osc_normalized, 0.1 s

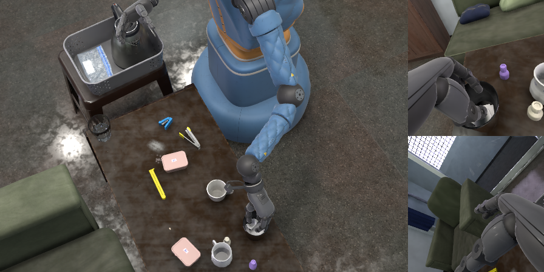R 516 74 399, 29 96 -4, 93 -29 -21, 96, tips 17 -13 122, 29 106 124, 6 107 125, -18 107 121. L 419 770 86, 29 11 -95, 34 -94 0, 13, tips 16 -26 124, 25 -66 125, 6 -44 75, -13 -40 67. Camera 806 1321 1833, -19 -46 -87, -90 44 -4

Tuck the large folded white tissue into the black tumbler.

[0.000, 0.000, 0.000, 0.000, 0.000, 0.000, -1.00, 0.000, 0.000, 0.000, 0.000, 0.000, 0.000, 0.000, 0.000, 0.000, 0.000, 0.000, 0.000, -0.009, 0.001, 0.035, 0.000, 0.000, 0.000, 0.59, 0.000, 0.030, 0.000, 0.001, -0.021, 0.000, 0.000, 0.000, 0.000, 0.000, 0.000, 0.000]
